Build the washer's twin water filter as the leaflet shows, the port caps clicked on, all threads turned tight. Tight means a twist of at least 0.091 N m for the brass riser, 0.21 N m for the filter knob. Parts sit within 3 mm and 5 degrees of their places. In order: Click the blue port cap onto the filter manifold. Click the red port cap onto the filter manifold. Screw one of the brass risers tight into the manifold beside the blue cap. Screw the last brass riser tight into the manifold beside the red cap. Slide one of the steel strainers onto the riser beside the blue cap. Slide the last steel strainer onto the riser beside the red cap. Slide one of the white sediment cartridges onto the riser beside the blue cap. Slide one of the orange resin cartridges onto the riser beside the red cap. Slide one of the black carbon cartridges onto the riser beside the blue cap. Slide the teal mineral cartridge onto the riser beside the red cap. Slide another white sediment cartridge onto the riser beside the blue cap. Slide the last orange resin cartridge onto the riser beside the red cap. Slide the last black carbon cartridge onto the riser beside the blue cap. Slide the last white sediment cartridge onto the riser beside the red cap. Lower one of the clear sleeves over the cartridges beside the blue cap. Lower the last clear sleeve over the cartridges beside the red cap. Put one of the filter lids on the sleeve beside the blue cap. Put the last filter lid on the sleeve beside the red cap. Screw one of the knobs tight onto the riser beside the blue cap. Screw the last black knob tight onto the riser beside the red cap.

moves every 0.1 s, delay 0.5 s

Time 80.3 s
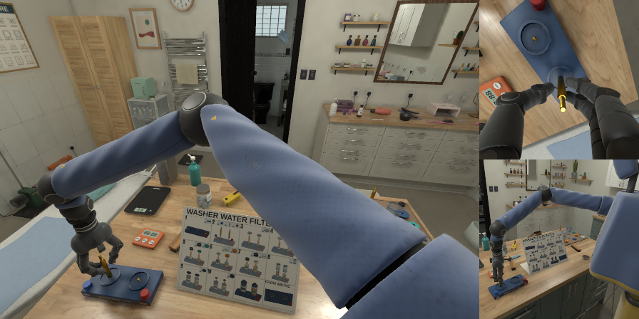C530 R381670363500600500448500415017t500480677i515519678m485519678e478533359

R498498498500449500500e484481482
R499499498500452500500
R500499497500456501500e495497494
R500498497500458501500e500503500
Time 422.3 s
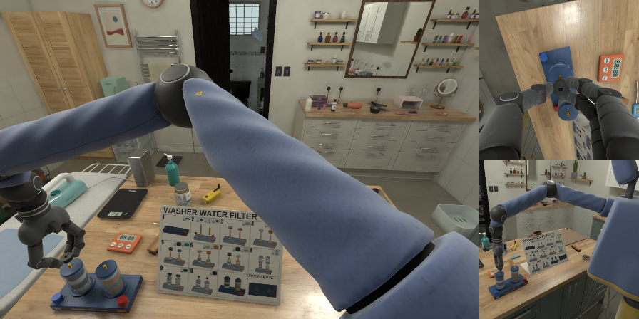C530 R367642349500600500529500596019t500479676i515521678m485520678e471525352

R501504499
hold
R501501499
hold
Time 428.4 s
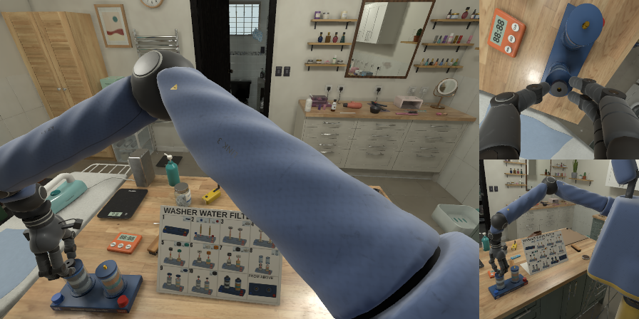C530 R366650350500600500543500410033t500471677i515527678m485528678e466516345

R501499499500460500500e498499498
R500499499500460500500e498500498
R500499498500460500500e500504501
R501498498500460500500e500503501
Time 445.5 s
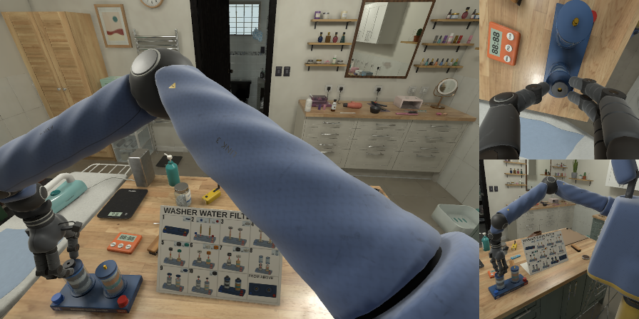C530 R366650350500600500528500404034t500471676i515527678m485527678e466516345

R501499498501460500500e498504500
R501499498501460500500e498504500
R501498499500460500500e499503500
R500498499500460500500e499503500
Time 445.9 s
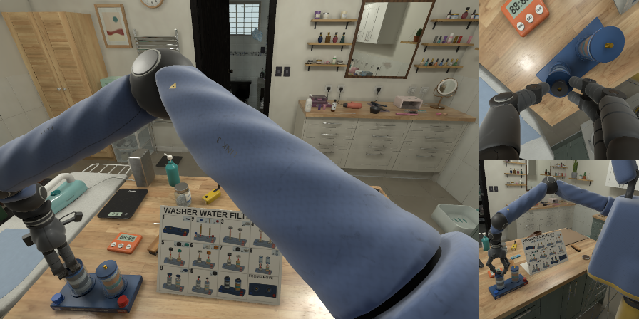C530 R366650350500600500578500438034t500471676i515527678m485527678e466515345

R500499499500460500500e500504501
R501499499500460500500e499502500
R502499499500460500500e500503501
R501498498500460500500e501502501
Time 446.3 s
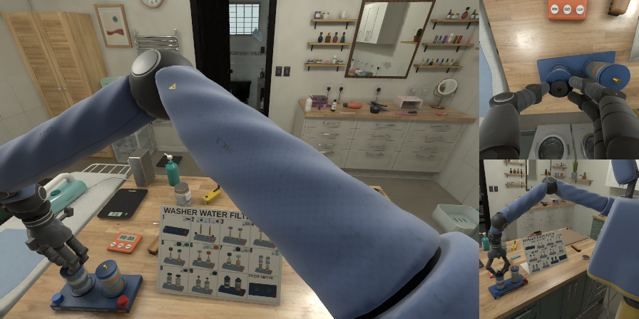C530 R366650350500600500600500495034t500471676i515527678m485527678e466516345

R501499498501460501500e499504501
R501498499501460501500e500502501
R501499499500460500500e499503500
R501499500500462500500t500504500i500496500m500496500
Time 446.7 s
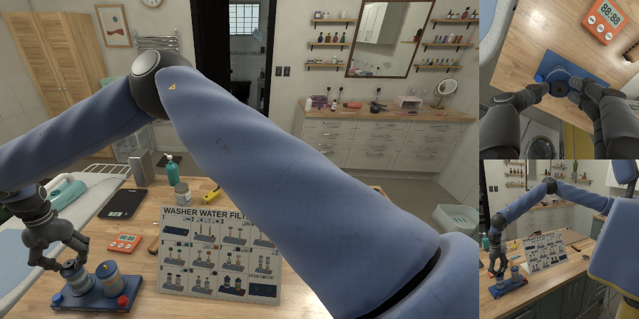C530 R366650350500600500584500554034t500471676i515527678m485527678e466516345

R501499499500467500500e498499498
R501498498500477500500t500504500i500496500m500496500e500507503
R501500499500490500500t500504500i500496500m500496500
R501500500t500504500i500496500m500496500
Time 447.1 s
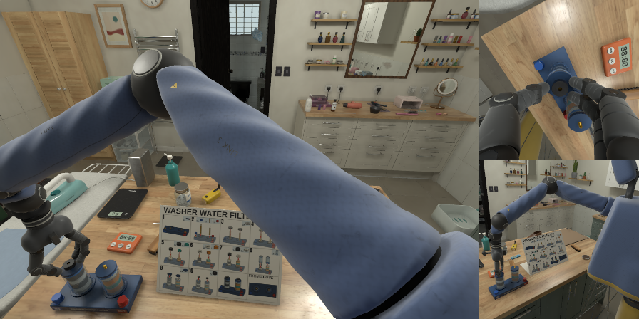C530 R366650349500600500538500593034t500471676i515527678m485527678e466516345

Rt500499500i500496500m500496500
R501499499500507500500i500496500m500496500
R501499499500518500500t500502500i500499500m500499500
R500499499500532500500t500507498i500497499m500497499
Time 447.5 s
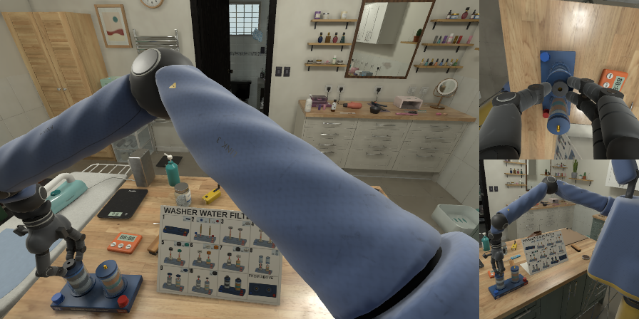C530 R366650349500600500504500600025t500475676i515523678m485523678e466516345

R501499499500544500500t500512496i500494497m500494497
R501499500500548500500t500512496i500492497m500492497
R501499499500546500500i500492497
R501498499500544500500e501516505
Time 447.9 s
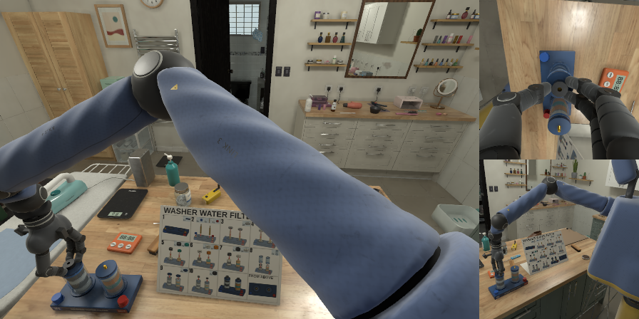C530 R366650350500600500523500597022t500475677i515520678m485520678e467517346

R501498500500545500500
R501499500500549500500
R502498500500550500500
R502499499500550499500
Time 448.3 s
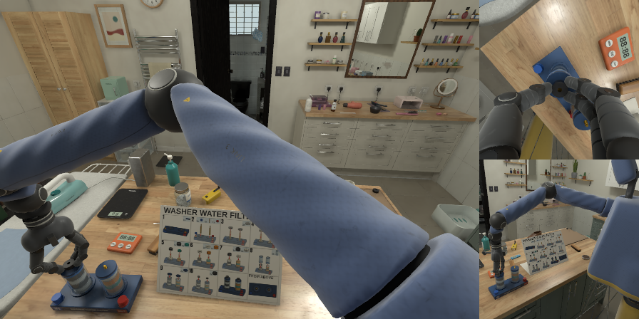C530 R366650349500600500575500566019t500477676i515519677m485519677e469526351

R502499499499550499500
R502498499500550500500
R502499499500550500500e500516502
R502499499500550500500
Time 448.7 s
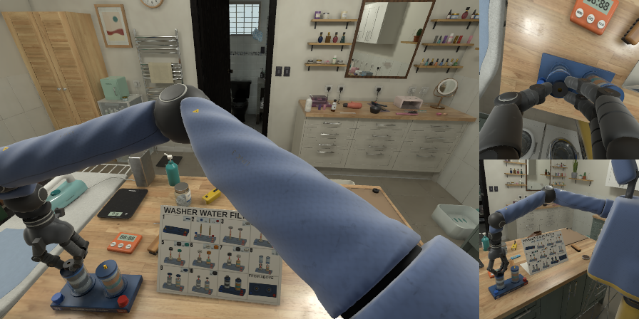C530 R366650350500600500600500499019t500477676i515519677m485519677e471534354

R502499499500549500500
R502499499500549500500
R502499499499548499500
R502499499499547499500e499508500
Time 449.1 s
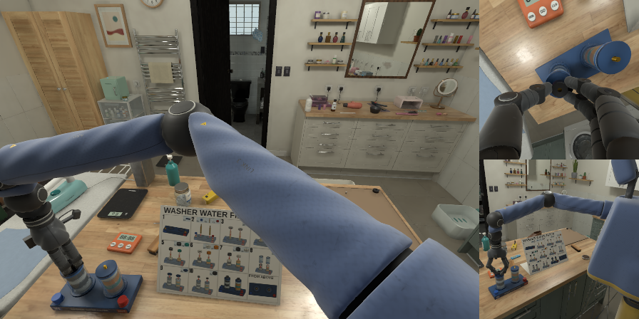C530 R366650350500600500571500430019t500477676i515519677m485519677e472542355

R502499499500546500500
R502499498500546500500
R502499498500546500500
R501499499500545500500
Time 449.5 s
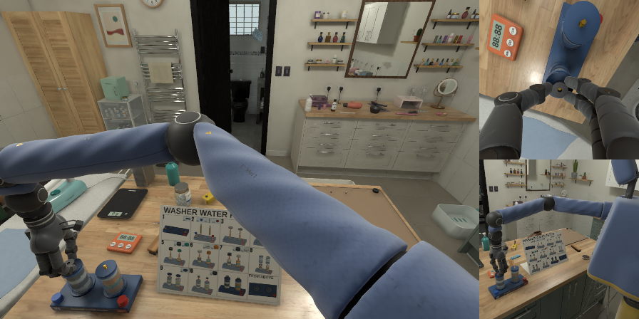C530 R366650350500600500504500400019t500477676i515519677m485519677e473549357

R501499498500545500500
R501499498499546500500
R501499499499546500500
R501499499500545500500
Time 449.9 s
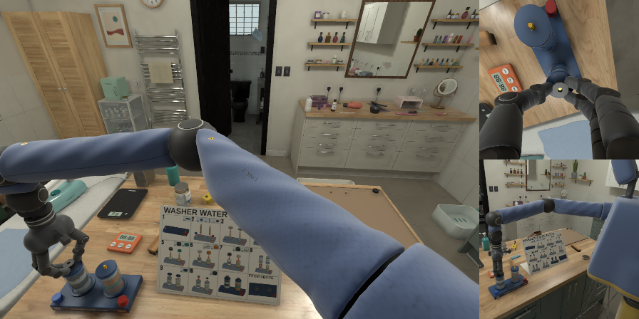C530 R367650350500600500438500421019t500478676i515519677m485520677e473552357

R501499499500545500500
R501499499500546500500
R501499499500546500500
R500499499500546500500e498494500
